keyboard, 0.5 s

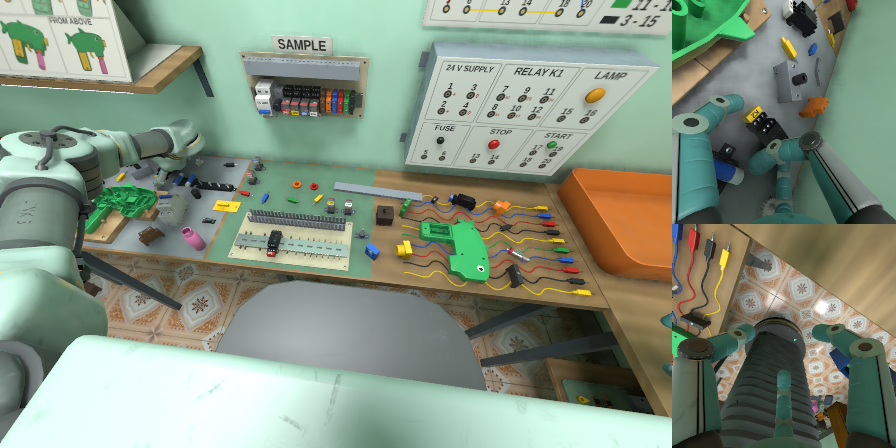R 518 385 41, 0 100 0, -12 0 -99, 73, tips 0 -45 147, 38 22 147, -38 22 147. L -562 505 585, -75 61 27, -57 -79 20, 79, tips 0 -27 105, 50 -29 147, -50 -29 147. Base. Head 7 55. Camera 544, 0 82 58, 100 0 0

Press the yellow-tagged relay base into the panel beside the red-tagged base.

L> x29 thumb 0 0 -2 index -18 10 0 middle 17 10 0
